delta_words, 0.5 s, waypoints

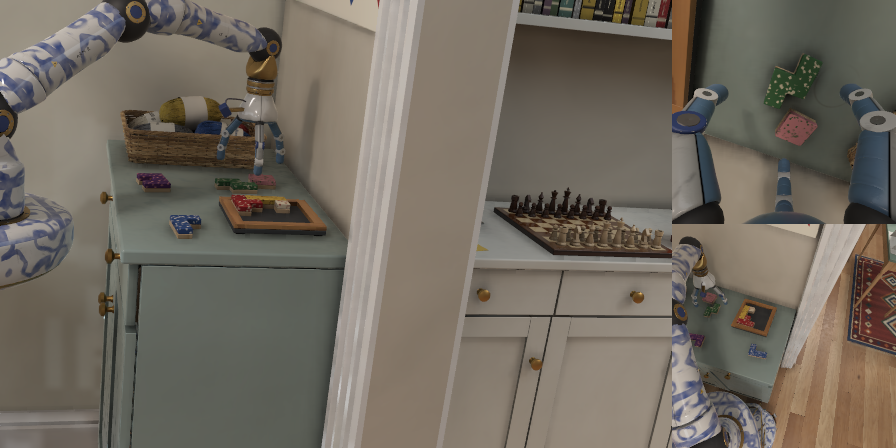R -127 472 1969, 0 100 1, -22 -1 97, 135, tips 0 -75 147, 65 38 147, -66 38 147. Base. Camera 541, 3 29 96, 99 -12 0

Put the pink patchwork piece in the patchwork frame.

R right 4 down 1 away 13 tipaway 1 cw 15 tipright 1 close 37t500514500i480489499m519489499 B500500500
